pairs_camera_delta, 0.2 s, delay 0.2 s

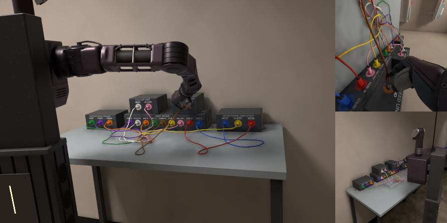R 67 -20 1303, 33 46 82, -93 1 37, 2, tips 13 29 104, 14 49 106, 5 38 53, -8 36 47, -18 35 43. Base. Camera 363, -8 -98 -19

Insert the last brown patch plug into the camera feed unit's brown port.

position x=-1 y=+0 z=+1 rotation rx=-2.1 ry=-2.4 rz=+0.4 grip=-2 thumb thumb_x=+1 thumb_y=+8 thumb_z=-2 index index_x=+1 index_y=-9 index_z=-3 middle middle_x=+0 middle_y=+0 middle_z=+0 ring ring_x=+0 ring_y=+0 ring_z=+0 little little_x=+0 little_y=+0 little_z=+0 | base forward=+0 left=+0 turn_left=+0.0
